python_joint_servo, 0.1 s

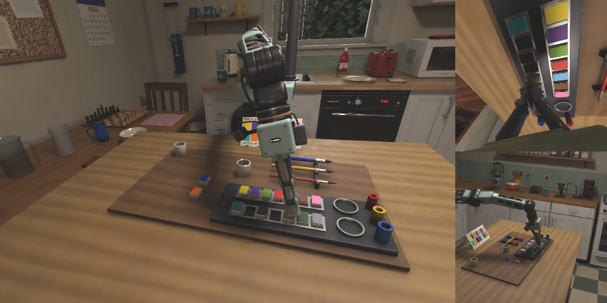R joints -6 81 34 21 -21 67 -79, 777 224 61, 20 27 -94, -98 -3 -22, 0. Torso joints 435. Base. Camera 1168 230 383, -84 -30 -45, -32 95 -4
arm.servo_j([-0.113, 1.406, 0.592, 0.362, -0.372, 1.163, -1.374])
arm.gripper.move(0.000)
torso.move(0.435)
base.move(0.000, 0.000, 0.000)

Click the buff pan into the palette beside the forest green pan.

arm.servo_j([-0.161, 1.506, 0.591, 0.192, -0.372, 1.225, -1.409])
torso.move(0.433)
